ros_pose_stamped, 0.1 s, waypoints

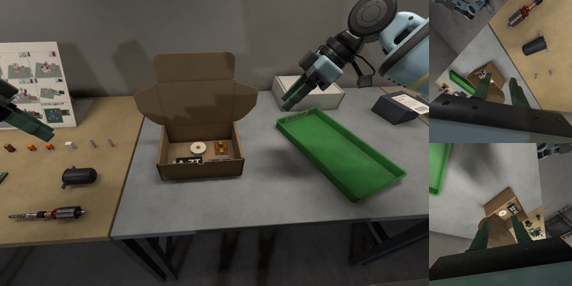R 572 -227 225, 2 54 -84, -92 35 20, 46. L 507 326 222, 2 -51 -86, 74 58 -33, 40. Base. Head -5 46. Camera 176 -7 500, 69 -6 -72, -9 -100 0
right_pose: {position: {x: 0.5719, y: -0.2269, z: 0.2250}, orientation: {x: -0.523, y: 0.805, z: 0.228, w: 0.162}}
right_gripper: {position: 0.0459}
left_pose: {position: {x: 0.5068, y: 0.3264, z: 0.2219}, orientation: {x: 0.391, y: 0.881, z: -0.239, w: 0.116}}
left_gripper: {position: 0.0395}
base: {forward: 0.0000, left: 0.0000, turn_left: 0.000}
head: {pan: -0.088, tilt: 0.804}

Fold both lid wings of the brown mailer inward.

right_pose: {position: {x: 0.6023, y: -0.2290, z: 0.2358}, orientation: {x: -0.578, y: 0.744, z: 0.253, w: 0.219}}
left_pose: {position: {x: 0.5561, y: 0.2948, z: 0.2338}, orientation: {x: 0.492, y: 0.809, z: -0.266, w: 0.180}}
left_gripper: {position: 0.0425}
base: {forward: 0.0007, left: 0.0001, turn_left: 0.000}
head: {pan: -0.078, tilt: 0.804}
